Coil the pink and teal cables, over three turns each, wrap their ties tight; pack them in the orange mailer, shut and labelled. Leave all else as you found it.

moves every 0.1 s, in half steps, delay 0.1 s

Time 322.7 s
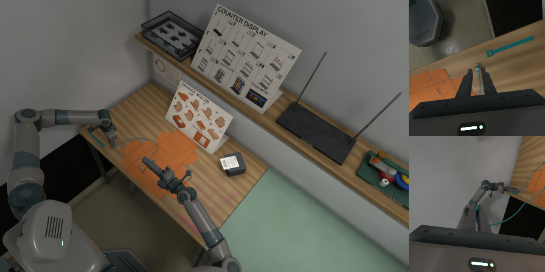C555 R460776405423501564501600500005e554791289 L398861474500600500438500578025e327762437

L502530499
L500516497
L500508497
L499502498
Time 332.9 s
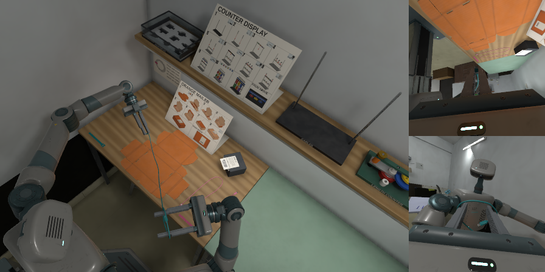C555 R485725315403498475475491596057e548800291 L455806461547557432582500557010e365764444

hold
hold
L500500500
L498502504
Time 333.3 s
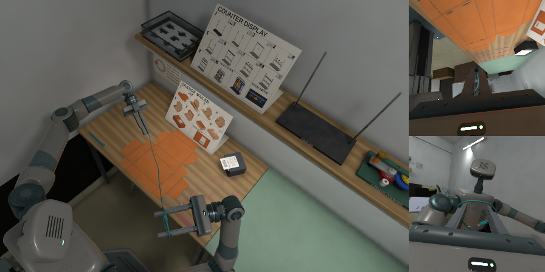C555 R485725315403498475475491596057e548800291 L455806461547557432582500557010e365764444

L496504508
L496504508
L495504509
L495504509
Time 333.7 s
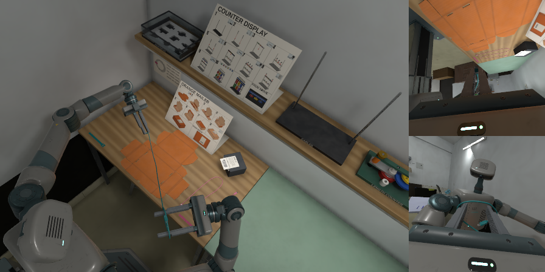C555 R485725315403498475475491596057e548800291 L455807463547557432582500557010e366764444

L496504511
L496504511
L501496494
R499498496
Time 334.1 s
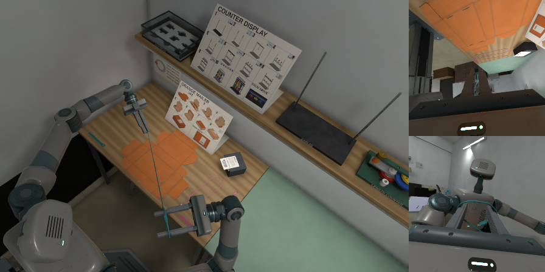C555 R484725315403498475475490596056e548800291 L455808464547556432582500557010e368765444

hold
hold
hold
hold
